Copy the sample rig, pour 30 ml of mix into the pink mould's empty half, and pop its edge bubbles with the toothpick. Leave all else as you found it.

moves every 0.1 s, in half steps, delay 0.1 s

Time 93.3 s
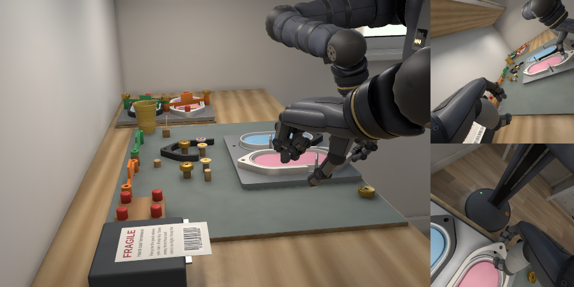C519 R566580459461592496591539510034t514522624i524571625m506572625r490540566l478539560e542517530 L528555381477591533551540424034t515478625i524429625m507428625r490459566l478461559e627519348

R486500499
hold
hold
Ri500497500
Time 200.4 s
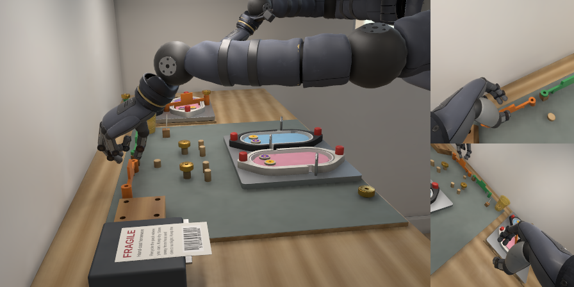C519 R508555566500600500407500464034t515522624i524571626m506571625r490540566l478539560e597507620 L454572440497596529599500511020t515471625i524436625m506435626r490460566l478461559e557522407

L498530501
L500518500
hold
hold
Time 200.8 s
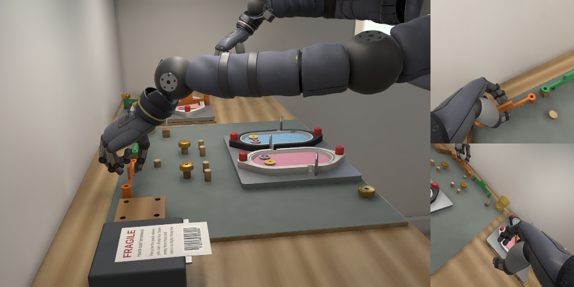C519 R508555566500600500407500464034t515522624i524571626m506571625r490540566l478539560e597507620 L454577440497596529599500511020t515471625i524436625m506435626r490460566l478461559e557525410

Lt500495499i500503500m500505499
Lt500494499i500504500m500506499
Lt500495500i500504500m500506500
Lt500497500i500504500m500505500
Lt500497500i500504500m500505500
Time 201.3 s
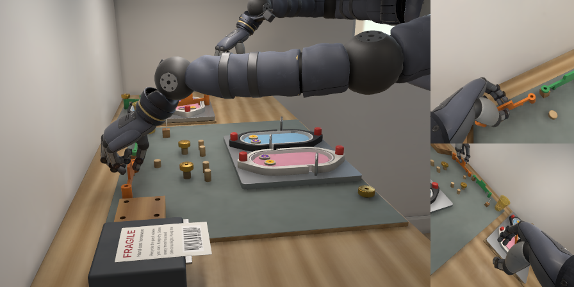C519 R508555566500600500407500464034t515522624i524571626m506571625r490540566l478539560e597507620 L454577440497596529599500511011t515466624i524439625m506441625r490460566l478461559e557525410

Lt500496500i500505500m500505500
Li500505500m500505500
Lt500501500i500505500m500500499
Lt500499500i500504500m500502499
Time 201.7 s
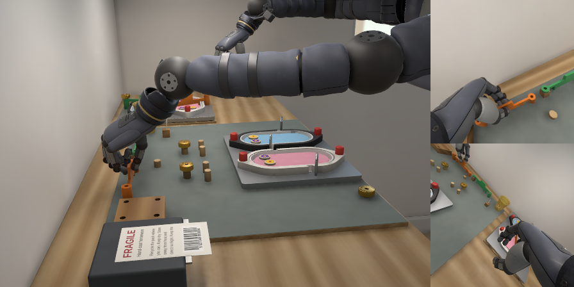C519 R508555566500600500407500464034t515522624i524571626m506571625r490540566l478539560e597507620 L454577440497596529599500511003t515463625i524445625m507446626r490460566l478461559e557525410

Lt501491497i499502499m499505498r500500499l500500499
Lt501482494i498505497m499508497r500500497l501500497
Lt502478491i498507496m499510495
Lt502480492i498508496r500500497l501499497
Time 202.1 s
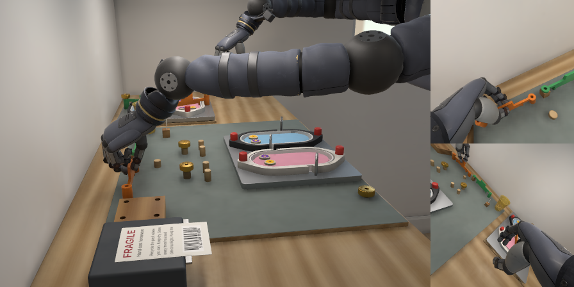C519 R508555566500600500407500464034t515522624i524571626m506571625r490540566l478539560e597507620 L454577440497596529599500511001t515462624i523446625m506447625r490460565l479461558e557525410

Lm499511495r500500497l501500498
Li498509497r500500497l500500498
Lr500500497l500500498
hold
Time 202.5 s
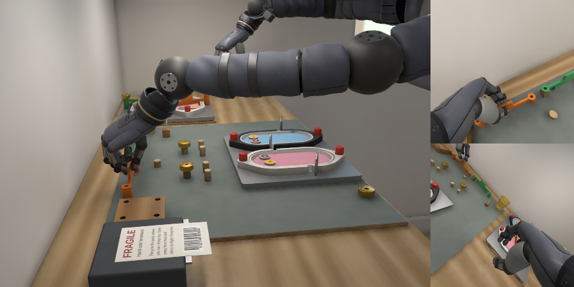C519 R508555566500600500407500464034t515522624i524571626m506571625r490540566l478539560e597507620 L454577440497596529599500511000t515461624i523446625m505447626r490460561l479461555e557525410

L500496500m500511494r500499497l500499498
L500472500
L500442500
L503422500t502481493r499499498l500499498
